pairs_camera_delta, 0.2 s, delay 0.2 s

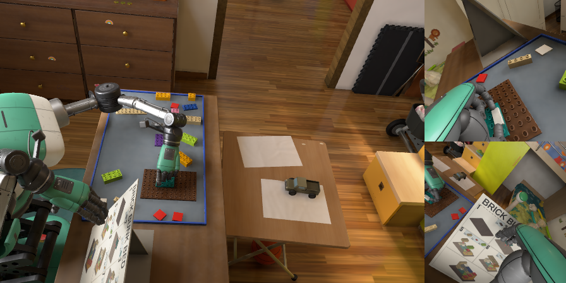R -329 171 893, -12 70 71, 99 6 10, 96, tips 15 -12 123, 21 106 124, 4 106 125, -13 107 122, -28 104 102. L -187 132 1280, -26 69 67, -3 -70 71, 16, tips 18 -25 107, 18 -67 109, 7 -45 63, -10 -42 56, -22 -41 51. Base. Camera 1821, 11 -70 -71

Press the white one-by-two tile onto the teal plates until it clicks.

R: position x=+0 y=+0 z=+0 | L: position x=+0 y=+1 z=+1 rotation rx=+0.1 ry=+0.0 rz=+0.1 grip=+1 thumb thumb_x=+0 thumb_y=+1 thumb_z=+0 index index_x=+0 index_y=-1 index_z=+0 middle middle_x=+0 middle_y=+1 middle_z=+0 ring ring_x=+0 ring_y=+0 ring_z=+1 little little_x=+0 little_y=+0 little_z=+0 | base forward=+0 left=+0 turn_left=+0.0
